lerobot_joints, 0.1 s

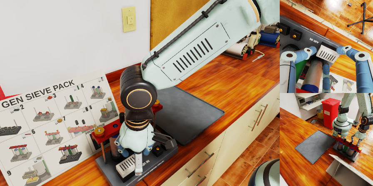R joints -46 22 105 -10 47 -30, 349 337 128, 7 -1 -100, 12 99 -1, 54, tips 0 -35 147, 31 18 146, -30 17 146. Torso joints 307. Base. Camera 98 545 570, 62 -56 -55, -68 -73 -2
{"j1.pos": -45.8, "j2.pos": 22.1, "j3.pos": 104.9, "j4.pos": -10.2, "j5.pos": 47.3, "j6.pos": -30.4, "grip.pos": 38, "thumb_x.pos": 0.0, "thumb_y.pos": -35.2, "thumb_z.pos": 146.5, "index_x.pos": 30.6, "index_y.pos": 17.6, "index_z.pos": 146.4, "middle_x.pos": -30.2, "middle_y.pos": 17.1, "middle_z.pos": 146.5, "t1.pos": 307.1, "forward.pos": 0.0, "left.pos": 0.0, "turn_left.pos": 0.0}

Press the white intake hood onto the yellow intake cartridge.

{"j1.pos": -49.6, "j2.pos": 17.4, "j3.pos": 107.6, "j4.pos": -10.2, "j5.pos": 50.0, "j6.pos": -27.0, "grip.pos": 38, "thumb_x.pos": 0.0, "thumb_y.pos": -35.3, "thumb_z.pos": 146.5, "index_x.pos": 30.3, "index_y.pos": 17.6, "index_z.pos": 146.4, "middle_x.pos": -30.3, "middle_y.pos": 17.1, "middle_z.pos": 146.0, "t1.pos": 307.1, "forward.pos": -0.2, "left.pos": -0.1, "turn_left.pos": 0.0}
